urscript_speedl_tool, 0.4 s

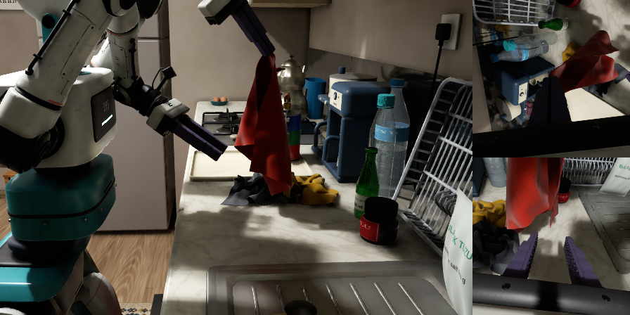R -40 277 967, 82 55 -17, -20 0 -98, 47. L 67 46 979, 57 77 30, -68 64 -36, 2. Base. Camera 446, 0 29 96, 100 0 0

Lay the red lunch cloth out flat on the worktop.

speedl(in_tool([0.016, -0.014, 0.100, -0.01, 0.31, 0.00]), a=5) # right
rq_move(174) # right
speedl(in_tool([0.000, 0.000, 0.000, 0.00, 0.00, 0.00]), a=5) # left
rq_move(255) # left
set_base([0.000, 0.000, 0.000])
